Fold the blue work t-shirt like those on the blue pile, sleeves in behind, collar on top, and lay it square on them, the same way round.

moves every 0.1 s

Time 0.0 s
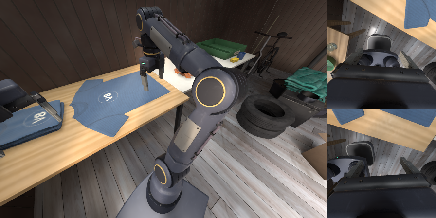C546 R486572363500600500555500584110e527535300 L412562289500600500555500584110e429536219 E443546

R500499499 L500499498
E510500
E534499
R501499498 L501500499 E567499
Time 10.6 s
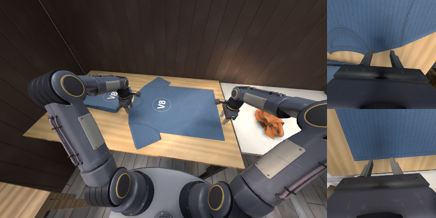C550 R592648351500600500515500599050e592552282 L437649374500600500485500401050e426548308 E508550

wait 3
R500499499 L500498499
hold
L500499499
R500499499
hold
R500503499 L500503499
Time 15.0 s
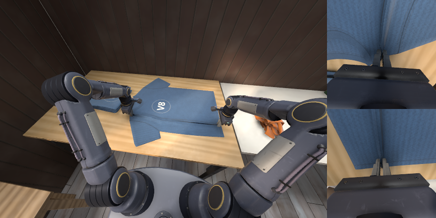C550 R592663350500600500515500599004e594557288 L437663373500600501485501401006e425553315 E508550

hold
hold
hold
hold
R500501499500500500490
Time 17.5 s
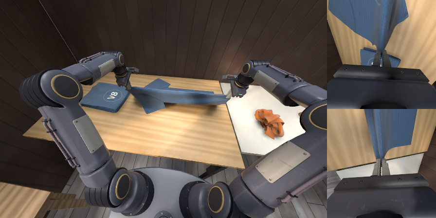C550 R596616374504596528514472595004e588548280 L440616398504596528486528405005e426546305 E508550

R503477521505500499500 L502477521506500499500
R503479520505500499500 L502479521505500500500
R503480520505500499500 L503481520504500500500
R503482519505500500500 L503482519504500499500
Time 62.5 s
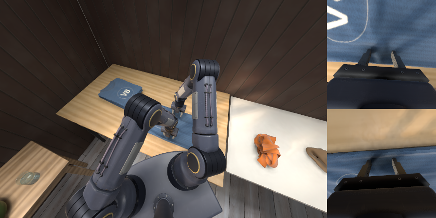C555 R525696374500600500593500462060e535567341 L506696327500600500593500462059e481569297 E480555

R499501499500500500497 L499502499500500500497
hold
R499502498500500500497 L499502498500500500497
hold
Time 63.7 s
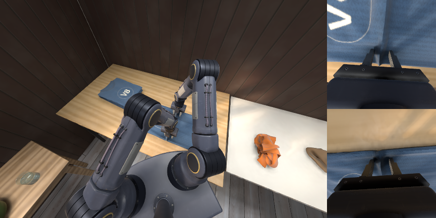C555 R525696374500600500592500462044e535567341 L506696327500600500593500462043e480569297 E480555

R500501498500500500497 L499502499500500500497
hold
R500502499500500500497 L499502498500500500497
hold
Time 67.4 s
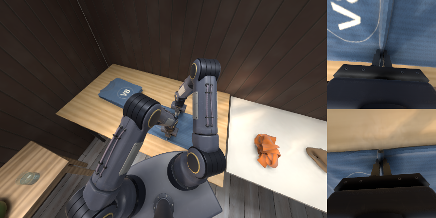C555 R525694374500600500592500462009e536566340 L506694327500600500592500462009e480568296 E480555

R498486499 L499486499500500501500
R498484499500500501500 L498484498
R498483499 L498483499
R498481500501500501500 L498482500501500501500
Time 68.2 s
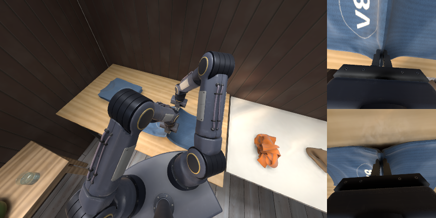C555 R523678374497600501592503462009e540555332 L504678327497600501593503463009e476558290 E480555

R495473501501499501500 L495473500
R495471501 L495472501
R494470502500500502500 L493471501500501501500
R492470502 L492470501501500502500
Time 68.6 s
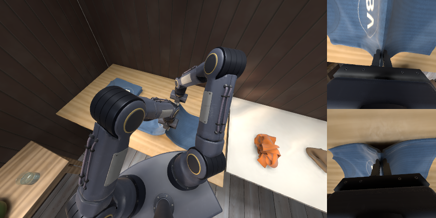C555 R521665376495600502592505462009e542549326 L501665328495600502592505462009e471551285 E480555

R492469502501500501500 L493469501501500502500
R492468502501500501500 L492468502
R492468502500500502500 L491468502500500502500
R491467502 L490467503
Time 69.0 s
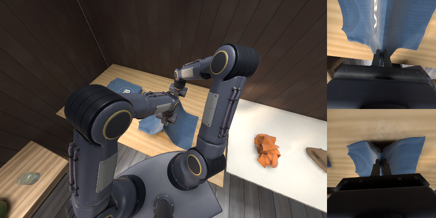C555 R518651377493600502592508462009e543544319 L498651329493600503592507462009e466544279 E480555

R490467502501500501500 L490467502501500502500
R489466503501500501500 L489467503
R489467503501500502500 L490468502501500502500
R489467503 L489468503
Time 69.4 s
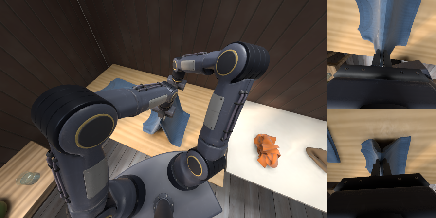C555 R513637379491599504592510463009e544541314 L494637331491599504592510463009e460540274 E480555

R490469503500500501500 L490469503
R489470503500500501500 L489470503500500502500
R489471503501500502500 L489471503
R490472503 L490472502501500502500
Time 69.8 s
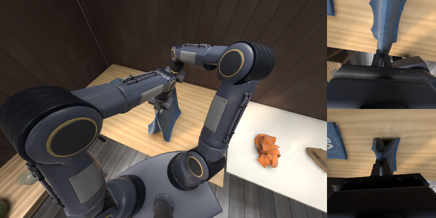C555 R509624381488599505592512463009e544539310 L489624333489599504592512463009e456537270 E480555

R489473502501500501500 L489474502
R489475502501500501500 L489475502501500501500
R490477503500500501500 L490477502500500502500
R491478503500500502500 L491478503
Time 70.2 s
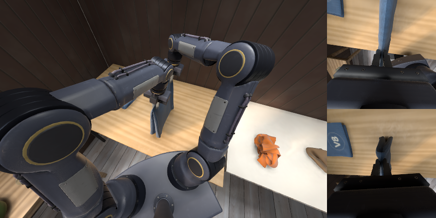C555 R505613383487599505592514463009e544538310 L485613335487599505592514462009e453535268 E480555

R491480502 L491480502501500501500
R491481502501500501500 L491481502501500501500
R492483501501500501500 L492483501
R493485501 L493485501500500501500
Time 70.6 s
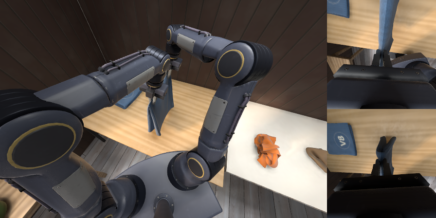C555 R501606384485599506591516463009e543538310 L482606336486599506591515463009e450534266 E480555

R493486501 L493487501
R494488501501500501500 L494488501501500501500e502500497
R495489501 L495490500
R496490500 L496491500501500501500
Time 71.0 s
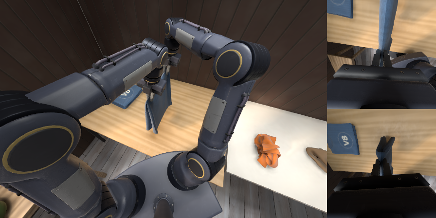C555 R499601385484599507591517463009e541538310 L480601337485599507591517463009e450534265 E480555

R496492499 L496492500
R497496499
R498498499 L499498499
hold
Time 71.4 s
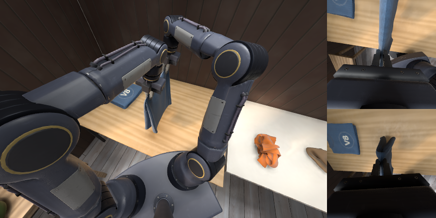C555 R498599385484599507591517463009e541538310 L479599337484599507591517463009e450534265 E480555

hold
hold
hold
hold
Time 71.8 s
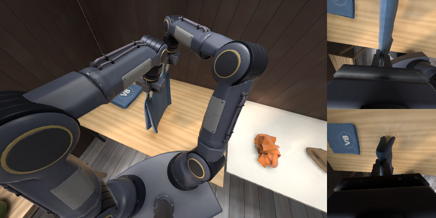C555 R498600385484599507591517463009e541538310 L479599337484598507591517463009e450534265 E480555

hold
hold
hold
hold
hold
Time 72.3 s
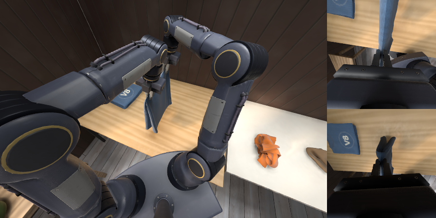C555 R498600385484599507591517463009e541538310 L479599337484598507591517463009e450534265 E480555

hold
hold
hold
B503502501
B509506501
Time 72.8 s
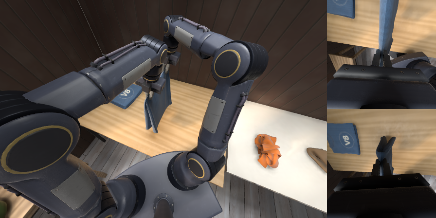C555 R498599385484598507591517463009e541538310 L479599337484598507591517463009e450534265 E480555

B516512502
B524518503
R498499499500500500500 B531524503
B537528503
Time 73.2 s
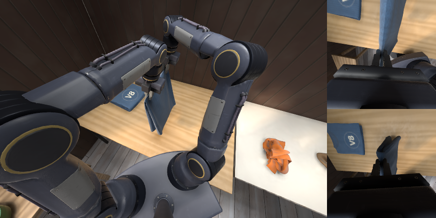C555 R498600385484599506591517463009e542538309 L478599338484598507591517463009e452534264 E480555

B543532504
B548536505
B550538505
B553540505
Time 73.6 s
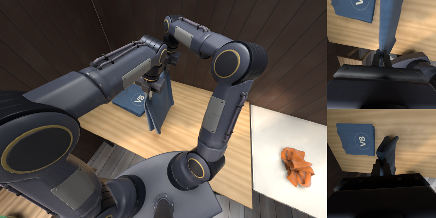C555 R498600385484599506591517463009e544538308 L479600338484599507591517463009e453534263 E480555

B553540505
R500499498 L500499498 B553541505
B552540505
B549537505
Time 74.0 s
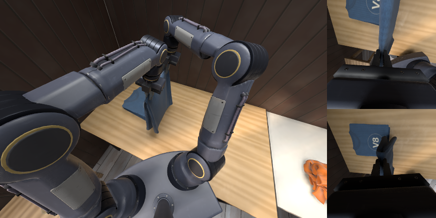C555 R498600385484599506591517463009e544538308 L479600337484599507591517463009e453534263 E480555

B546534505
B542531504
B537528504
B529522503
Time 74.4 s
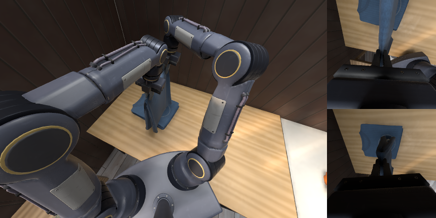C555 R498600385484599506591517463009e544538308 L479600337484599507591517463009e452534263 E480555

B523517502
B515511501
B507505501
hold
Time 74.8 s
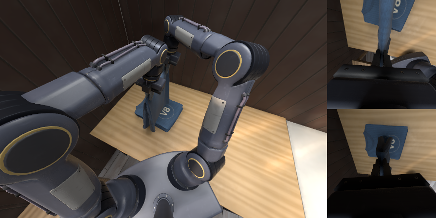C555 R499600385484599506591517463009e542538309 L479599337484599507591517463009e451533264 E480555

hold
hold
hold
hold
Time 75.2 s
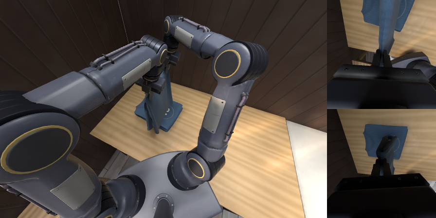C555 R498600385484599506591517463009e541538310 L479600337484599507591517463009e450534265 E480555

hold
hold
hold
hold
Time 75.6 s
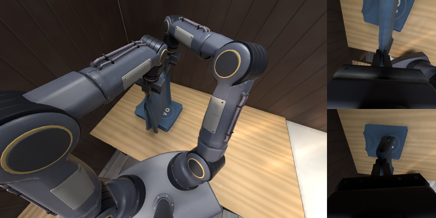C555 R498600385484599506591517463009e541538310 L479600337484599507591517463009e450534265 E480555

hold
hold
hold
hold
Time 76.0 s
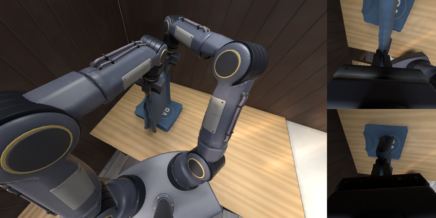C555 R498600385484599506591517463009e541538310 L479600337484598507591517463009e450534265 E480555

hold
hold
hold
hold
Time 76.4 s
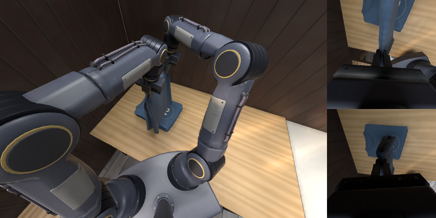C555 R498600385484599506591517463009e541538310 L479600337484598507591517463009e450534265 E480555

hold
hold
hold
hold
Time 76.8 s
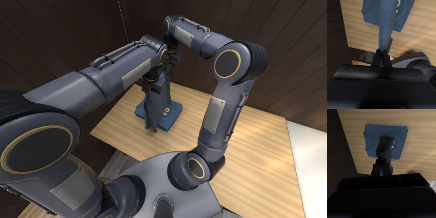C555 R498600385484599506591517463009e541538310 L479600337484598507591517463009e450534265 E480555

hold
hold
hold
hold
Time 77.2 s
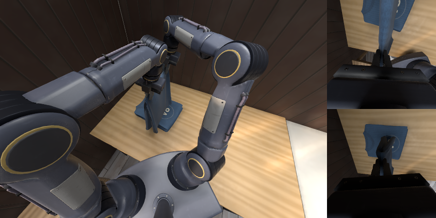C555 R498600385484599506591517463009e541538310 L479600337484598507591517463009e450534265 E480555

hold
hold
hold
hold
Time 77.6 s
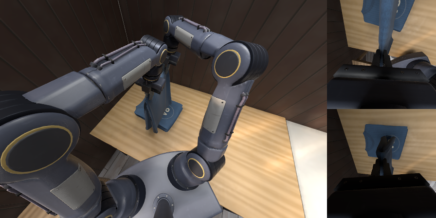C555 R498600385484599506591517463009e541538310 L479600337484598507591517463009e450534265 E480555

hold
hold
hold
R497499502501500501500 L496499502501500501500
R494498506502501502500 L493499506501501502500
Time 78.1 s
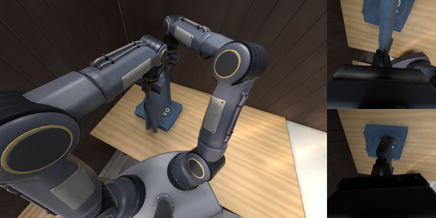C555 R498600386483598507591518463009e541538311 L478599338484598507591518463009e450534265 E480555

R492497509502501503500 L491498510501501502500
R490497511502501503500 L489498512502501503500
R489498512503501503500 L487498513503501504500
R488497514503501504500 L486497514503501504500
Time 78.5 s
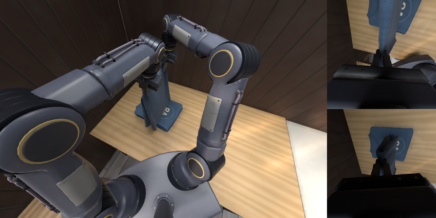C555 R494599391479597510590523462009e539540313 L474599344479597510590523462009e451535268 E480555

R487497515503502504500 L484498516503501504500
R485498517504502505500 L483498517504502504500
R484498518504502505500 L482498518504502504500
R484498518504502505500 L482498519504502505500
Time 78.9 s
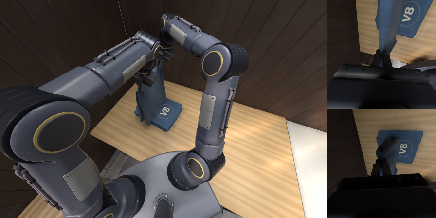C555 R488598399473595516587531461009e536543318 L467598352474595515587530461009e451536271 E480555

R482498518505502506500 L480499521505502505500
R482499519505502506500 L479500520504502505500
R481499519505502505500 L479499520504502505500
R481500520505502506500 L478500521505502506500
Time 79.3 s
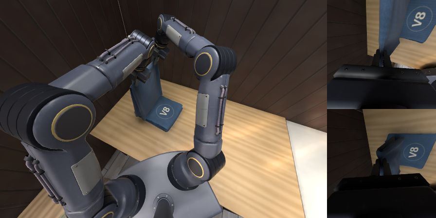C555 R480598408466591523583540461009e532547323 L458598362467592522583539460009e451538275 E480555

R481501519505502506500 L478501520505503506500
R482501519505503506500 L478501520505503505500
R481501518505503506500 L479501520505502505500
R481501518505503506500 L479501519505502505500
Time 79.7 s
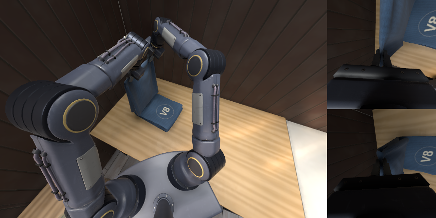C555 R472599417459586530577550461009e528551328 L448599371461587529578548460009e450540279 E480555

R482502517505502505500 L479502518505503505500
R482502515505502505500 L480502517504503505500
R483502514504502505500 L481503515504502505500
R484502513504502505500 L483502514504502504500
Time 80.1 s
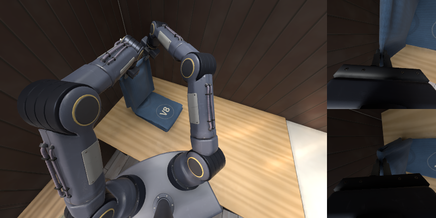C555 R464601425454581537572558462009e524556332 L440601379456582536573556461009e449542282 E480555

R486502512504502504500 L484502512504502504500
R487502510504502504500 L485502511504502504500
R488502509503502504500 L487502510503502503500
R490502508503502503500 L488502508502501503500
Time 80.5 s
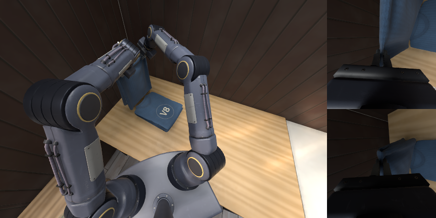C555 R459602430451576542567564463009e522560334 L433602385453578541569562461009e448543284 E480555

R492502506503501502500 L490502507502501502500
R494500504502501502500 L493501505502501502500
R496500501 L496500502
hold
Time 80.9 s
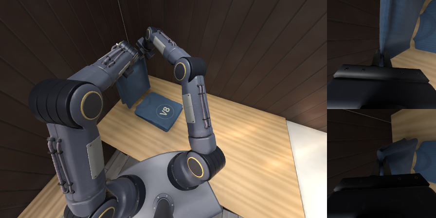C555 R456603433449574545565567463008e520561335 L430603388451576543566564462009e448544286 E480555

hold
hold
hold
hold
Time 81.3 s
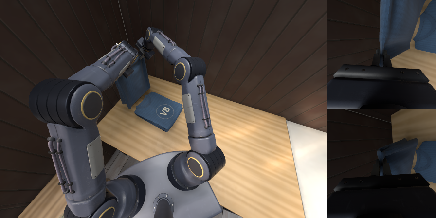C555 R456603433449574545565567463008e520561335 L430603388451576543566564462009e448544286 E480555

L500499498
R501498498
L500498498
hold
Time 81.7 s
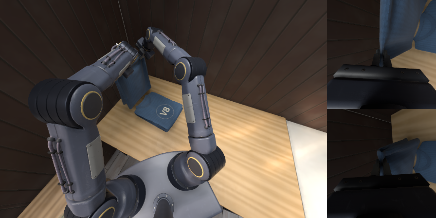C555 R456603433449574545565567463008e520561335 L430603388451576543566564462009e448544286 E480555

hold
hold
hold
hold
hold
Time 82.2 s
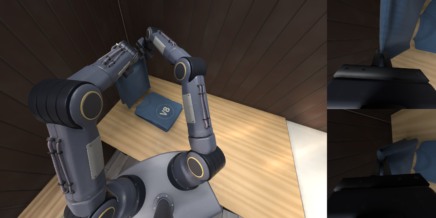C555 R456603433449574545565567463008e520561335 L430603388451576543566564462009e448544286 E480555

hold
hold
hold
hold
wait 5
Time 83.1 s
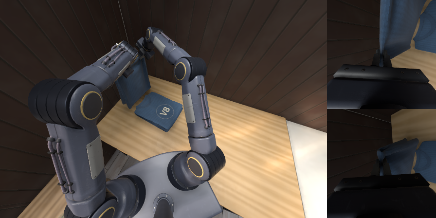C555 R456603433449574545565567463008e520561335 L430603388451576543566564462009e448544286 E480555

R503504497 L504504497
R507509495 L507509494
R510511493500500500500 L510512493500500500500
R512513491499499500500 L511513492
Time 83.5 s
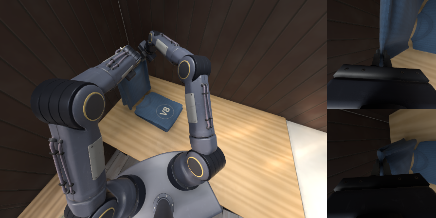C555 R459608431449574545565567463008e523559334 L434608386451576543567564462009e450544285 E480555

R514517490 L514517490499500499500
R516518490499500499500 L516518489499499499500
R518520489499500499500 L517520488499499499500
R520522488499499499500 L519522488
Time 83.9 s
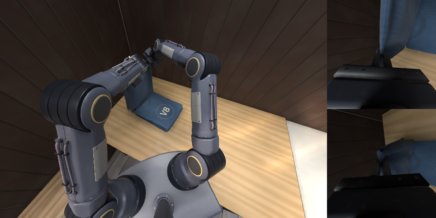C555 R467617427450575543566565462008e529556333 L441616382452577542568563462009e454544285 E480555

R520521487499499499500 L520522488499500499500
R521522487498499499500 L521523486498499499500
R521522487 L521523486498499499500
R521522487499499499500 L521522487
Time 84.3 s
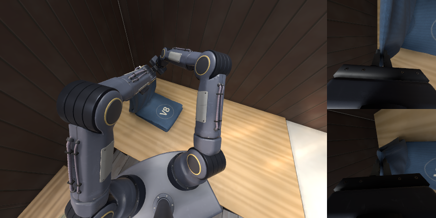C555 R476627421450576541567564462008e537554331 L450627377453579539569561461009e459546285 E480555

R520521486499499499500 L520521487499499499500
R520521487498500499500 L520521486498499499500
R520520488498500499500 L519519488
R518518488 L518518488499500499500e515507501
